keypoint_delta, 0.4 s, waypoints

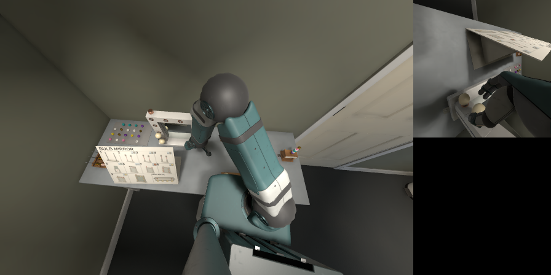R -66 772 371, 29 77 57, -89 44 -15, 46, tips 15 17 124, 22 77 126, 4 77 125. Base. Head 12 62. Camera 949, 0 88 47, 100 0 0

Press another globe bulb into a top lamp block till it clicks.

R541510479531495471557516436t500500500i500500500m500501500 B500500500
